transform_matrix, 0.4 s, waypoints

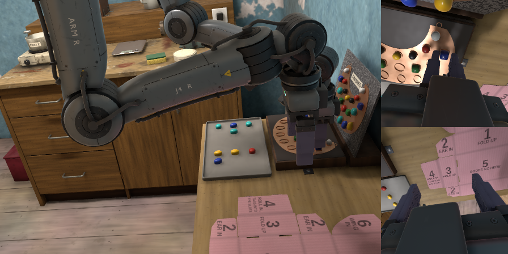R 358 -173 201, 0 0 -100, 0 -100 0, 94. L 446 56 60, 0 0 -100, 0 -100 0, 20. Base. Camera 247 -813 609, -13 87 -48, 99 7 -13
right matrix: 1.000 0.000 0.000 0.358 0.000 -1.000 0.000 -0.173 0.000 0.000 -1.000 0.201; gripper: 0.094
left matrix: 1.000 0.002 -0.001 0.446 0.002 -1.000 -0.002 0.056 -0.001 0.002 -1.000 0.060; gripper: 0.020
base: 0.000 0.000 0.000

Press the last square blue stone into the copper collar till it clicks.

left matrix: 1.000 0.002 -0.002 0.445 0.002 -1.000 -0.002 0.056 -0.002 0.002 -1.000 0.060; gripper: 0.000
